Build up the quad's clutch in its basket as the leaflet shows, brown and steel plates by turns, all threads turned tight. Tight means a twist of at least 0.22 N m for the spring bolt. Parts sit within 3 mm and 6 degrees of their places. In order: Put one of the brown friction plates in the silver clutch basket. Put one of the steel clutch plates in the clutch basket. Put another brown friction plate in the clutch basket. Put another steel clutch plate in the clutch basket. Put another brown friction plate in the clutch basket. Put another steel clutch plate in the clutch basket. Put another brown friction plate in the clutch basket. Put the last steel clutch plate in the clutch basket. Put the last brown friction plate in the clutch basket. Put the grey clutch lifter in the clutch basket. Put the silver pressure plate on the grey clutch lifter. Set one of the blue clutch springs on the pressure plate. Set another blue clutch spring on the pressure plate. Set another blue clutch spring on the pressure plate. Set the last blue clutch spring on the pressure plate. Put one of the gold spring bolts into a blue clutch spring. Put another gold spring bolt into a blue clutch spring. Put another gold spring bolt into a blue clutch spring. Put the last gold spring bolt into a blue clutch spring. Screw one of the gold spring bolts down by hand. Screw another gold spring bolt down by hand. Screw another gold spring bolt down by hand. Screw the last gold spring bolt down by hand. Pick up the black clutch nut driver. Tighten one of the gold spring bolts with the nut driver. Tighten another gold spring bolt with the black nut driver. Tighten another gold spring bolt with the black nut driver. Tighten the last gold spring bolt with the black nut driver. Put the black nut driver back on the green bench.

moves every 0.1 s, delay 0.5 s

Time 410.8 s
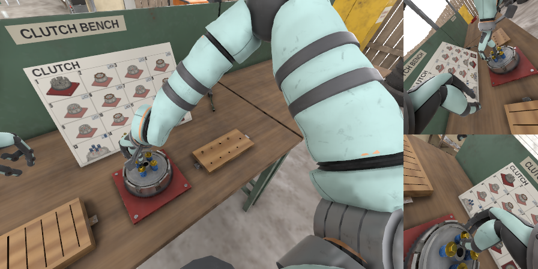C546 R458608328501600500411501546019t512524605i520556605m505556605e531512324 L410584303501600500460501408004t513473605i513448606m506463562e373557216 E471541

R503499501500447499500m500495500e491539515
R503499502500447499500i500495500m500494500
R502499500500449500500i500495500m500494500
R501500498500458500500t500504499i500498499m500496498
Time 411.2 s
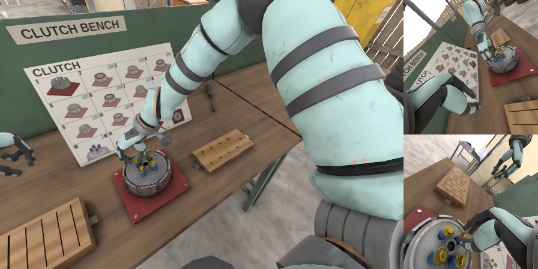C545 R457608328499600500406499465017t513524604i521554605m505555605e525510321 L410584303501600500460501408004t513473605i513448606m506463562e373557217 E471541

R502500499500475500500t501509498i499496498m500494496e485518497
R503500500500501500500t501510498m500494496
R503500501501524500500t501509498i499496499
R503500501501541500500t501508498
